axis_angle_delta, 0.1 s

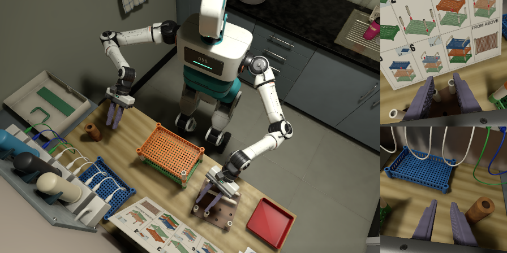R 575 -261 187, 70 -4 -71, -4 -100 1, 28. L 686 293 161, 68 -20 -71, -28 -96 0, 40. Base. Camera 862 312 1163, -42 -22 -88, -48 88 1

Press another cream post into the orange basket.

right position: 0.0 0.0 0.0
left position: 0.4 2.3 -2.6; rotation: 0.00 -0.04 -1.00 2.3
base: 0.0 0.0 0.0
